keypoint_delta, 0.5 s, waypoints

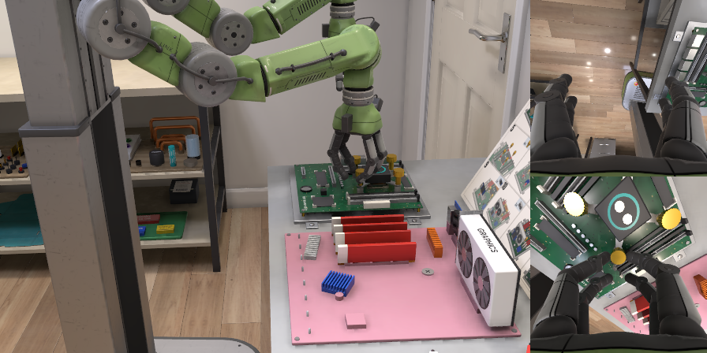R 164 520 1173, 0 100 0, 81 0 -59, 20, tips 19 -18 147, 18 18 147, -18 17 147, -18 -17 147. L 173 420 1534, 0 100 0, 6 0 -100, 126, tips 18 74 147, 18 -74 147, -18 -74 147, -18 74 147. Base. Camera 588, -2 41 91, 100 4 0

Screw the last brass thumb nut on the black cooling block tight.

R497501503519499493482499507t500515494i500481492m500482492r500518493 L500500499498500501502500501 B500501500
